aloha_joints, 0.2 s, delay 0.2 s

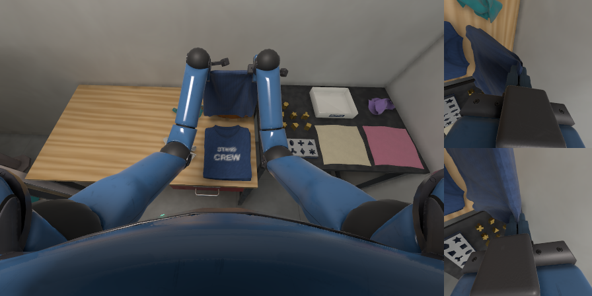R joints -8 35 91 -7 -84 -82, 742 -149 1211, 67 -2 -74, 74 -2 67, 7. L joints -15 37 86 -9 -82 102, 749 72 1211, 67 -2 -74, 74 -2 67, 8. Torso joints 837. Base. Head 0 63. Camera 95 0 1743, 45 0 -89, 0 -100 0
[-0.263, 0.653, 1.494, -0.158, -1.428, 1.774, 0.08, -0.138, 0.603, 1.586, -0.114, -1.461, -1.438, 0.08, 0.837, 0.000, 0.000, 0.000, 0.001, 1.098]

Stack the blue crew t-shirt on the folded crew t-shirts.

[-0.271, 0.579, 1.528, -0.164, -1.387, 1.787, 0.05, -0.142, 0.526, 1.619, -0.119, -1.415, -1.429, 0.05, 0.837, 0.000, 0.000, 0.000, 0.002, 1.098]
